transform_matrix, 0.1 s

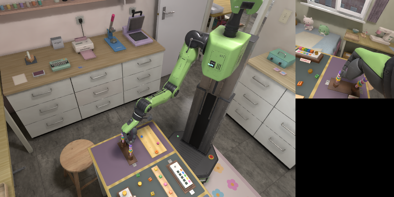R 615 -197 961, 15 27 -95, 88 -48 0, 2, tips 16 36 125, 15 60 126, 7 44 65, -10 42 57. Base. Camera 1085 235 1925, -58 -41 -70, -62 79 5
matrix: 0.459 0.875 0.151 0.615 0.832 -0.484 0.271 -0.197 0.310 0.002 -0.951 0.961; gripper: 0.002; thumb: 0.016 0.036 0.125; index: 0.015 0.060 0.126; middle: 0.007 0.044 0.065; ring: -0.010 0.042 0.057
base: 0.000 0.000 0.000

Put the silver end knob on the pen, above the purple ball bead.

matrix: 0.452 0.880 0.148 0.621 0.837 -0.475 0.272 -0.194 0.310 0.001 -0.951 0.958; gripper: 0.000; thumb: 0.017 0.045 0.122; index: 0.017 0.051 0.123; ring: -0.010 0.042 0.058
